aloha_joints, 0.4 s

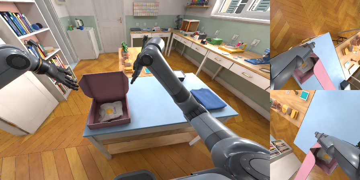R joints 46 30 -20 117 57 -96 156, 599 -15 311, 31 90 -29, 26 -38 -89, 28, tips 58 103 74, 33 143 96, 6 153 101, -22 142 100. L joints 35 81 -15 117 99 -69 140, 594 223 312, 36 -88 -30, -23 -39 89, 28, tips 58 -103 74, 33 -143 96, 6 -153 102, -22 -144 97. Torso joints 580. Base. Head -9 43. Camera 132 -12 580, 72 -11 -68, -15 -99 0
[0.609, 1.418, -0.262, 2.039, 1.724, -1.210, 2.451, 0.30, 0.058, -0.103, 0.074, 0.033, -0.143, 0.096, 0.006, -0.153, 0.102, -0.022, -0.144, 0.097, 0.805, 0.518, -0.344, 2.039, 0.993, -1.680, 2.715, 0.29, 0.058, 0.103, 0.074, 0.033, 0.143, 0.096, 0.006, 0.153, 0.101, -0.022, 0.142, 0.100, 0.580, 0.000, 0.000, 0.000, -0.150, 0.750]

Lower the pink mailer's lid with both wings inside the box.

[0.765, 1.329, -0.350, 1.903, 1.734, -1.332, 2.443, 0.29, 0.058, -0.103, 0.074, 0.034, -0.143, 0.096, 0.006, -0.153, 0.102, -0.022, -0.144, 0.097, 0.913, 0.530, -0.355, 1.894, 1.083, -1.692, 2.711, 0.29, 0.059, 0.103, 0.074, 0.034, 0.143, 0.096, 0.006, 0.153, 0.102, -0.022, 0.145, 0.097, 0.579, 0.000, 0.000, 0.000, -0.152, 0.750]
